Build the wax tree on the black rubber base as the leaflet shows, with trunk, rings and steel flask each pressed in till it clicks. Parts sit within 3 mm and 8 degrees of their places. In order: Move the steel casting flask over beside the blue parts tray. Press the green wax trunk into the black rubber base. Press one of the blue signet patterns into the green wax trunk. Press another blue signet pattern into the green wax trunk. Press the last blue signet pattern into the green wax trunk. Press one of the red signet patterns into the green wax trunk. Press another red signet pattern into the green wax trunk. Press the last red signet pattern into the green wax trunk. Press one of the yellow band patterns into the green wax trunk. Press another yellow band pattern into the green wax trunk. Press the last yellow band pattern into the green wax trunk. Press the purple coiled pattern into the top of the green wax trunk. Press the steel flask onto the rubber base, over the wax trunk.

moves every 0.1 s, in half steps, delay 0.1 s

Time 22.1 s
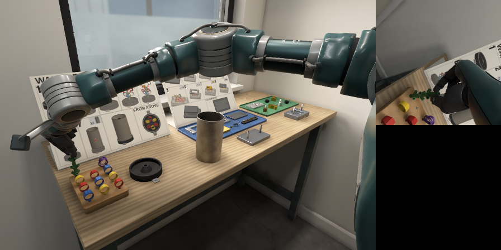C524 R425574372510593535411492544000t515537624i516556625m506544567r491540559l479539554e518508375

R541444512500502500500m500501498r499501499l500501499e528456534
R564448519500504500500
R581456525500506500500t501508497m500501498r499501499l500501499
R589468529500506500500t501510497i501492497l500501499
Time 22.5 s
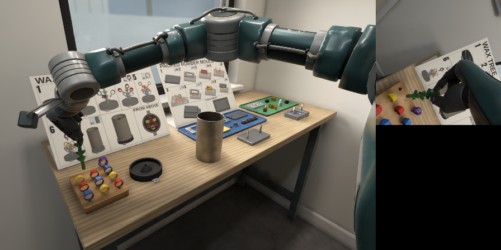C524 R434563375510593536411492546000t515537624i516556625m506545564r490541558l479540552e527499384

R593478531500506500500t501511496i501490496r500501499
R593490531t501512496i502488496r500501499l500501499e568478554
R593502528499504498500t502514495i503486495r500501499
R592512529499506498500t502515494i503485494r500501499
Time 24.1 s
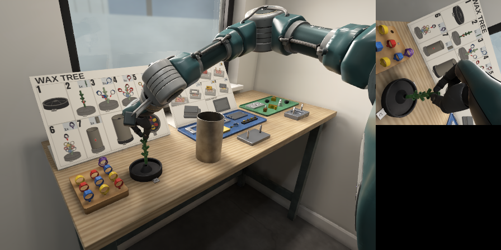C524 R471570387510592537412490547000t515538624i516555625m506545563r490543556l478542551e552499403

R500514497
R502514499
hold
hold
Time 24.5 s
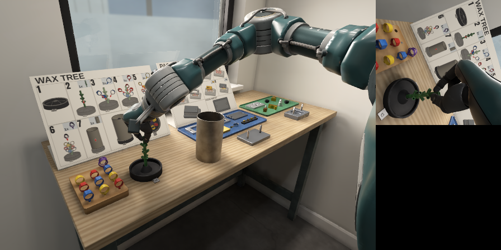C524 R471573387509592538411489545000t515538624i516555625m506545563r490543556l478542551e552501404

hold
R500506497
R500514497
R500518497
R499516496
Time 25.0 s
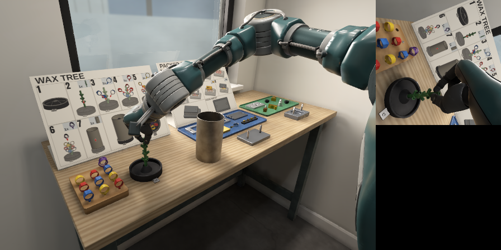C524 R471574387509592538412490545000t515538624i516555625m506545563r490543556l478542551e551502404

R500510497
hold
hold
R502504499
R502500499
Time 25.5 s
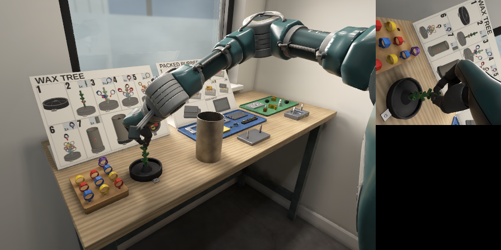C524 R470575387508592538411489545000t515538624i516555625m506545563r490543556l478542551e551503403

R502496499
R502494499
hold
hold
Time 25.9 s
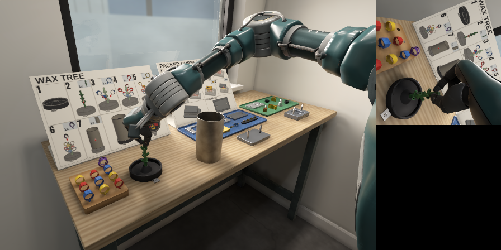C524 R470575387509592538411490545000t516538624i516555625m506545563r490543556l478542551e551502404

R502498496t501512496i502488496
R502500496t501504499i501496499
R500502497t500499500i500501500
Rt500499500
Rt500498500i500501500
Rt500498500i499502500
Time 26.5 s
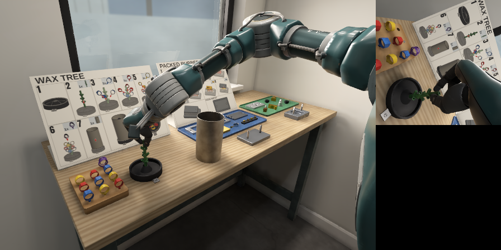C524 R470575387509592538412489545001t516536624i516558625m506545563r490543556l478542551e551503404

Rt500495500i499505500m500500502r500499501l500499501
Rt500495500i499506499m500501504r500499502l500500503
Ri500504500m500500505r500498506l501498505
R502494496i500502500m500498507r500499504l501499503
R502476496r500498504l501498504
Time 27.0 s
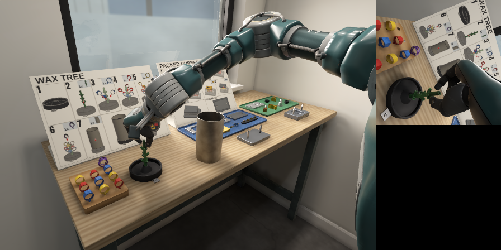C524 R471575387509592538412490545008t515531624i516563625m507545568r490541560l478540555e551503404

R497460492498502501500m500499504r500498503e499476496
R480472473494512505500m500500502r500499503l501499503e478486487
R462494449486520508500m500500502r500500502l500500502e450508473
R454516435483526510500e436526465
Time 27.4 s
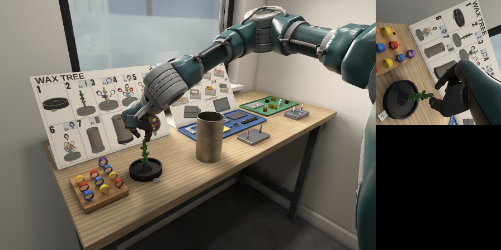C524 R468570384508593534414489551008t516531624i516563625m507543573r490539564l479539558e547501401

R453520433483528510500r500501501e437530462
R453522433483528510500r500501501e436536458
R453520433483528510500r500501501e438536454
R453522433484528512500r500500501e445532453
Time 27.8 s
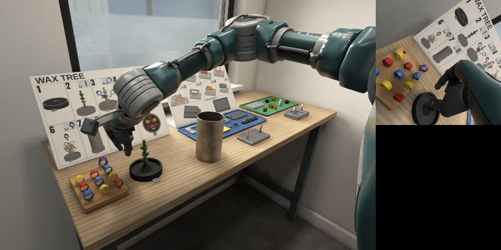C524 R458574370507598520427491568008t516531624i516563625m507543574r490540565l478539559e534507392

R454522432484528512500
R454522432483528510500
R455522436483526510500
R467532452487520510500
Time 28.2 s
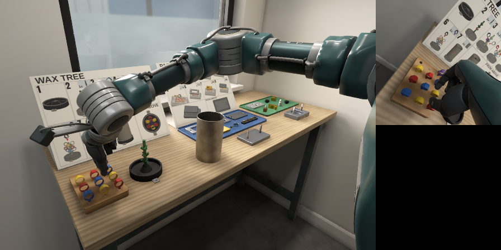C524 R447579356502600507443496582008t516531624i516563625m507543574r490540566l478539559e523515382

R481534472492512506500
R492522486
hold
R502500499501500502500
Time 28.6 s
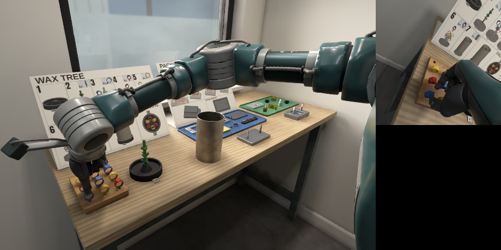C524 R443585350499600502450498586008t516531624i516563625m507543574r490540566l478539559e521519378

hold
hold
R502510499498500501500
R502522499e503510500
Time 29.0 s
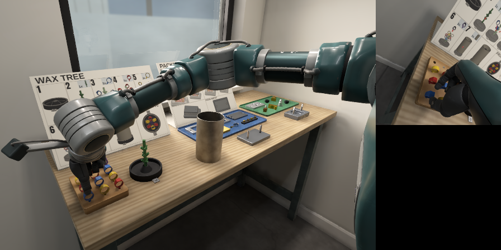C524 R443585350498600502450498586008t516531624i516563625m507543574r490540566l478539559e521519378

R502528499e500512497
R500524497e499512496
R500516497e496508495
hold
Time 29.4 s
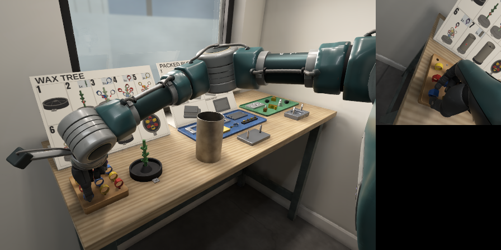C524 R443590350498600501450498586008t516531624i516563625m507543574r490540566l478539559e521521378

hold
hold
Rt500502500i500498500
Rt499504500i500496500
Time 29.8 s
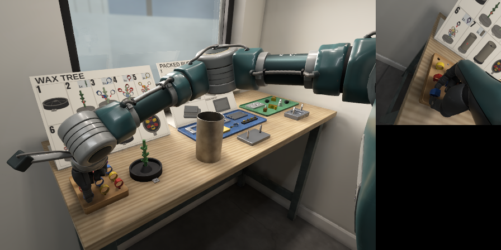C524 R443591350498600501450498586007t516531624i516563625m507543574r490540566l478539559e521521378

hold
Rt499504500i500496500
Rt500503500i500496500
Rt500503500i500496500
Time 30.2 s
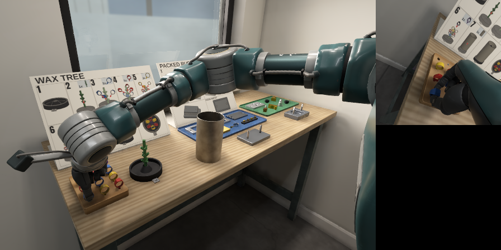C524 R443591350498600501450498586001t515535624i516559626m507543574r490540566l478539559e521521378

Rt500501500i500498500
Rt501506498i501494498m500500499r500500499l501500499
Rt502512496i502489496m500500497r500500497l501500497
Rt501514495i502487495
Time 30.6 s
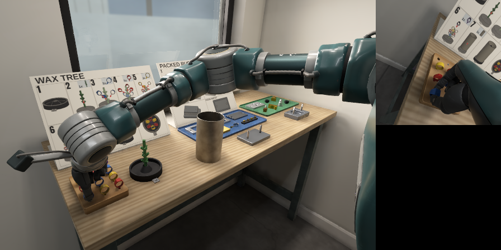C524 R443591350498600501450498586000t515537624i516556625m507543573r490540565l479539558e521521378

Ri502488495m500500497r500500497l501500497
R502496499t501511496m500500497r500500497l501500498
R501472502m500500497l500500498
R504450509501500494500t500495502i499505502m499500504r500500504l499500504
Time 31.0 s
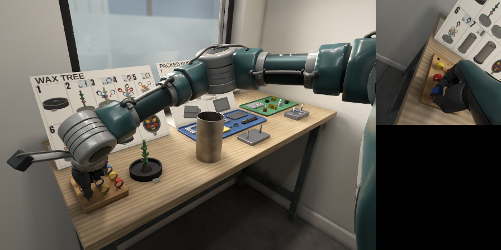C524 R443589351498600501450498586000t515541622i517552623m507543569r490540561l479539555e521520378

R512454529503500480500t500501500i500499500m500500504r500501504l500500504
R519476548506500468500t501506498i501494498m500500501r500501500l500501501
R519490558507500462500t501511496i502489496m500500497r500500497l501501497
R520494560506500461500r500500497
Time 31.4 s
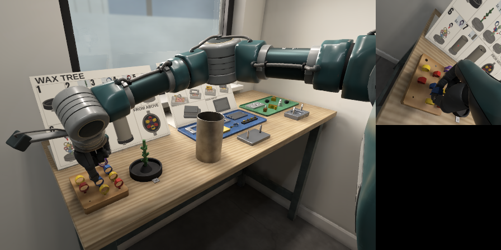C524 R447582360517598504450505586000t515541623i517552624m506543571r490540563l479540557e521516379

R521496559506500461500m500500497r500500497l501500498e492490489
R521496559506500461500m500500497r500500497l500500498e487488482
R521496559506500461500m500500497l500500498e484498479
R521496559507500462500m500500497r500501497l500500498e483508478
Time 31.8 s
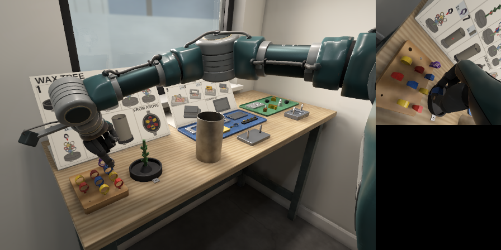C524 R452581373544589507453516587000t515541623i517552624m506543567r491540559l479540554e519514377

R524500559508498461500m500500497l500501498e485518476
R526500558507498462500m500500497
R532514543506500471500m500501498r499501499l500501499
R536524528504500482500r499501499l500501499
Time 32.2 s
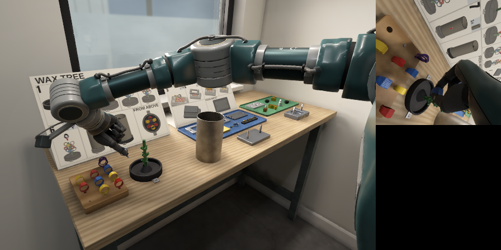C524 R459582385565575511458524587000t515541623i517552624m506544564r490541557l479541552e517517373

R525520514m500501499
R511506504r500501499
hold
Rr500501499
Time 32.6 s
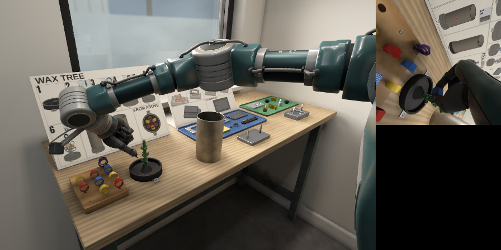C524 R462584387568573512458525587000t515541623i517552624m506545563r490542556l478542551e518518375

R500498497502498499500
R502502496507494492500
R504506495510488487500
R505510494512486483500e488528477
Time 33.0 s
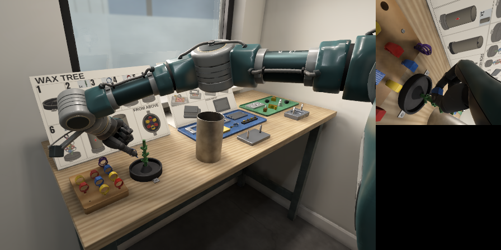C524 R462585387571569517456524587000t515541623i517552624m506545563r490543556l478542551e517519373

R506508495511486484500e492532483
R505504496507492490500e495520486
hold
hold
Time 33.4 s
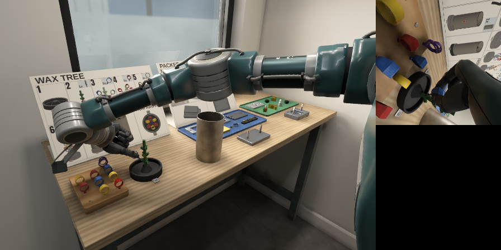C524 R463586387574562525452523585000t515541623i517552624m506545563r490543556l478542551e516523371

R500500497
hold
R503500498
R509506498498500501500
R513510500e508516511
R510508500500500503500
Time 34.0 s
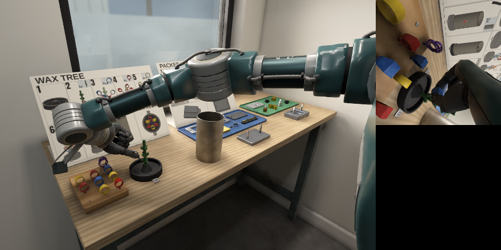C524 R464587387574562525452523585000t515541623i517552624m506545563r490543556l478542551e517524372

hold
hold
hold
R504504499
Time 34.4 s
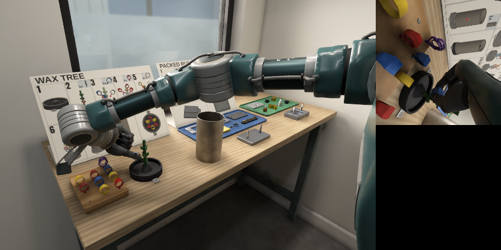C524 R465588387573563525452522585000t515541623i517552624m506545563r490543556l478542551e518525373

R507506500
R507506500
Rt502510497
hold
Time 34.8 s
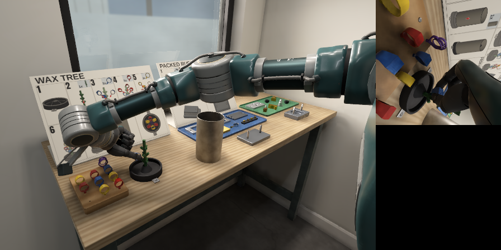C524 R465588387573563525452522585000t515541623i517552624m506545563r490543556l478542551e518525374

hold
R503500498
R500498497i502491496
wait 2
Rt501508497i501493497
R502502499t500502499i500497499
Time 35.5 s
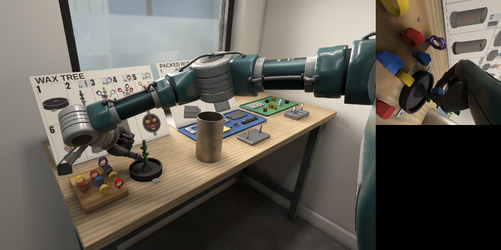C524 R465588387573563525452522585000t515540623i517553624m506545563r490543556l478542551e518525374

Rt500499500i499500500
Rt500499500i500501500
Rt500498500i500502500
R503500498t500497500i500503500
R502498496t500493500i499507500m500500502r500499501l500499501
R498494497t501491501i499509501r500499502
R481478494t500494501i498507501m500499507r500498506l500498505e487504480
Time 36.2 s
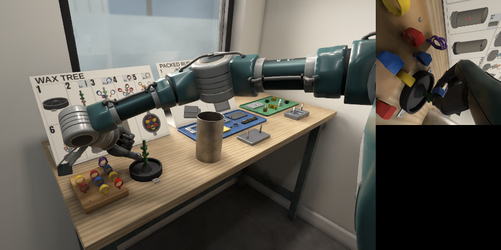C524 R465588387574563525452523585004t515534623i517560624m506545564r490542557l478541552e518525373

R466464491500500503500m500499504r500499505l501499504e482502469
R464466479496502515500m500499507l501498504
R470476470493502528500m500500505r500500502l501499503
R478486467491502534500m500500505r500500502
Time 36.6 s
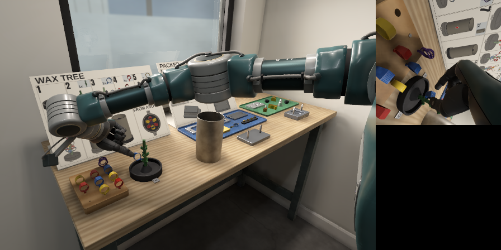C524 R458582384567571522451520585008t514531624i515563625m507543572r490541562l479539557e517524371

R483492468490504537500r500500502l500500502e513486528
R485496466490504537500t501499500r500500502
R485496466490504537500r500500502l500500501
R485496466490504537500r500500502
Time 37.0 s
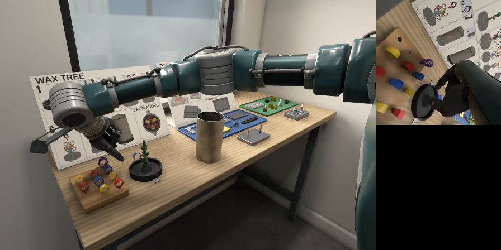C524 R453582377546587516448512585008t515530624i515563625m507543574r490541565l479539559e521522378

R485496466489504538500
R485498466488502537500
R485498466489502536500
R484498465490504537500
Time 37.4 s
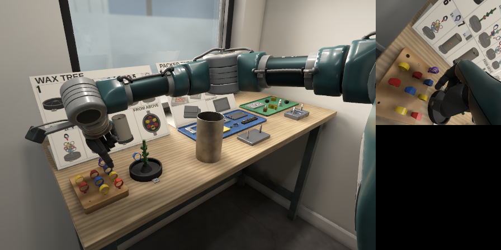C524 R449582370521597508448505585009t515530624i515563625m507543574r490541566l479539559e525525383

R485502466490504537500
R488514471492502529500
R493522480494502522500
R496518488
